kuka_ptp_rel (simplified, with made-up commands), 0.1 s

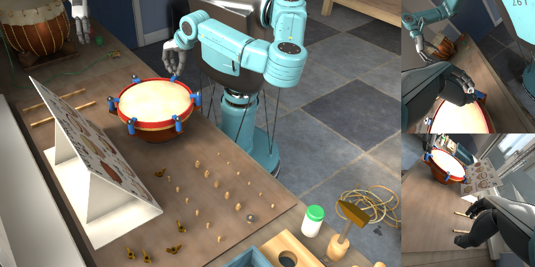R joints 69 71 -34 107 99 -80 -20, 498 -330 212, 0 0 -100, 62 79 0, 60, tips 15 9 124, 21 84 125, 4 84 125. L joints 103 38 -84 126 92 -57 -3, 390 22 169, 4 -1 -100, 0 100 -1, 14, tips 15 -32 124, 24 -61 125, 7 -62 125. Torso joints 187. Base. Camera 1046 800 790, -52 -53 -67, -71 71 -1

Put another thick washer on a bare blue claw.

R: GRIP(59.9)
L: PTP_REL {A1 -0.27, A2 0.05, A3 -0.17, A4 0.02, A5 -0.33, A6 0.15, A7 -0.07}
L: GRIP(0.4)
